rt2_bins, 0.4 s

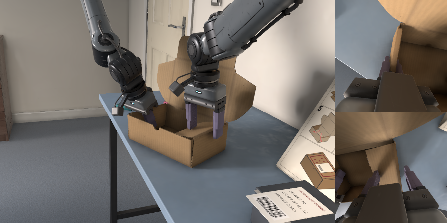R 234 -99 80, 13 1 -99, 5 -100 0, 70. L 231 107 25, 46 2 -89, 5 -100 0, 13. Base. Camera -364 -551 382, 67 66 -33, 71 -70 5

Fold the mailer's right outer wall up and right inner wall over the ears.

0 132 116 106 131 76 127 65 128 128 128 128 128 128 236 128 128 128
